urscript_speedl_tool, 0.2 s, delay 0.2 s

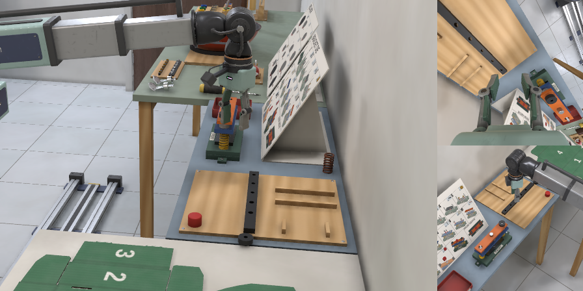R 58 523 1378, 0 100 0, -73 -1 68, 45. Camera 1487, 2 39 92, 100 -4 0

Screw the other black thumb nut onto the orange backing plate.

speedl(in_tool([0.174, -0.143, 0.055, -0.01, -0.01, -0.62]), a=5)
rq_move(136)
